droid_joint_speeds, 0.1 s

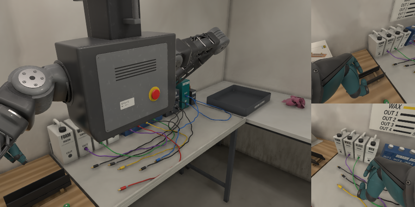R joints 26 101 -78 142 22 -22 88, 271 -265 217, -17 41 -90, 98 4 -17, 11, tips 17 29 106, 18 65 108, 7 43 74, -10 40 66. L joints -50 51 24 141 60 -57 29, 301 274 249, -20 -41 -89, -98 8 18, 11, tips 17 -29 106, 17 -66 108, 7 -43 74, -10 -40 66. Torso joints 546. Base. Camera -591 389 789, 68 -62 -39, -68 -73 -3

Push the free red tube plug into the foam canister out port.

[-0.06, -0.58, -0.61, 0.02, -1.50, -0.71, 1.14, 0.89, 0.000, 0.000, 0.000, 0.000, 0.000, 0.000, 0.000, 0.000, 0.000, 0.000, 0.000, 0.000, 0.01, 0.01, 0.00, 0.00, 0.00, 0.00, 0.00, 0.89, 0.000, 0.000, 0.000, 0.000, 0.000, 0.000, 0.000, 0.000, 0.000, 0.000, 0.000, 0.000, 0.000, 0.000, 0.000, 0.00]
